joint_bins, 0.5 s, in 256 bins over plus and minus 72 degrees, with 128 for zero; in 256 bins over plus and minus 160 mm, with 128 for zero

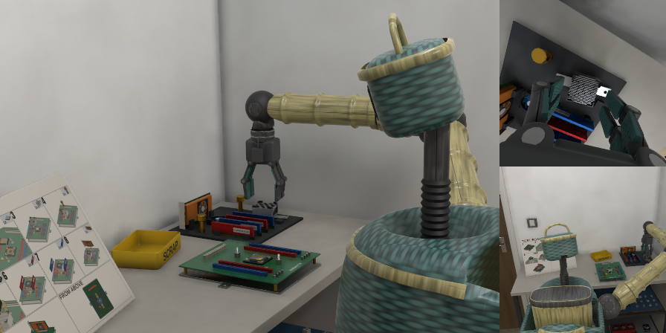R joints 137 58 40 74 -66 -90 -99, 775 -636 79, 0 0 -100, -97 -25 0, 72. Torso joints 404. Base. Camera -400 1155 642, 55 -81 -22, -83 -56 -3

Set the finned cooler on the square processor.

126 129 126 130 127 132 128 163 128 128 128 128
